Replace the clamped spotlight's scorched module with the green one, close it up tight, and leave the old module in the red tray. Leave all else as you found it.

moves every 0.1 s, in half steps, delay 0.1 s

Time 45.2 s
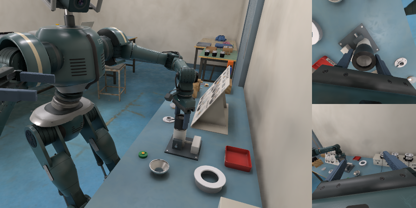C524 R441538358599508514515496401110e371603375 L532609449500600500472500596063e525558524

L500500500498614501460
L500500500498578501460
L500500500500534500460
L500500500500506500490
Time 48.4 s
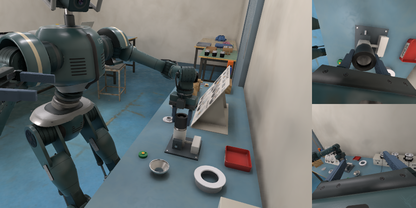C524 R441538358599508514515496401110e371603375 L532607449500600500590500457055e522570522

L500464500e511474499
L500440500500502500500e518448501
L500428504501508502500e520430506
L497440521501534502500e514430526
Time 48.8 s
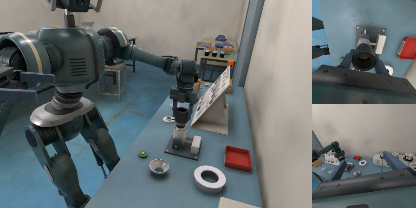C524 R441538358599508514515496401110e371603375 L532599449500600500590500456055e524564522

L495464542498562501500e504452547
L492490559498586501500
L489506569500600500500
L488518571500606500500
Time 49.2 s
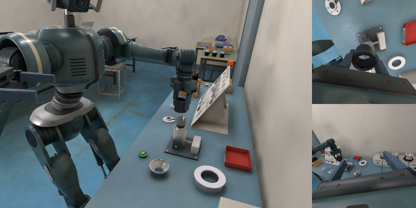C524 R441538358599508514515496401110e371603375 L530593459500600500559500419055e525554530

L488524571500608500500
L488532571500608500500
L488540571500608500500
L489562569500602500500
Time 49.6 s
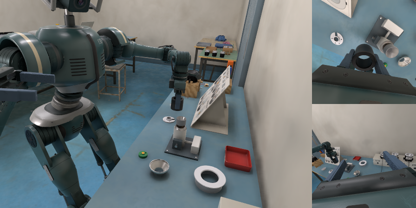C524 R441538358599508514515496401110e371603375 L528600476500600500475500403055e518554550

L490584560500590500500
L492604541500560500500
L496610520500530500500
L499604507
